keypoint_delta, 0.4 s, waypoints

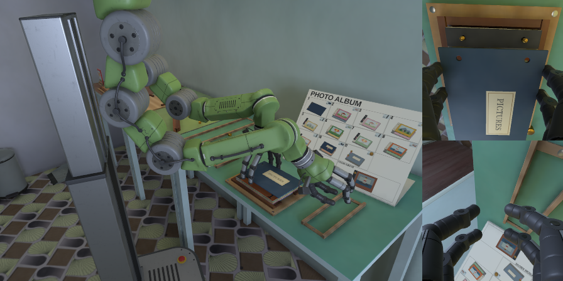R 330 502 614, 68 73 -7, -56 58 59, 30, tips 18 -23 147, 18 23 147, -18 23 147, -18 -23 146. L 150 554 828, 0 100 0, 81 0 59, 120, tips 18 68 147, 18 -68 148, -18 -68 147, -18 68 147. Base. Camera 611, -2 46 89, 100 5 0

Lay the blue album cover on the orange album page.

R500500500502497498497502503t500500500i500500500m500500500r500500500 L488503516489499492513499510t500489502i500517504m500518504r500482503 B500500500
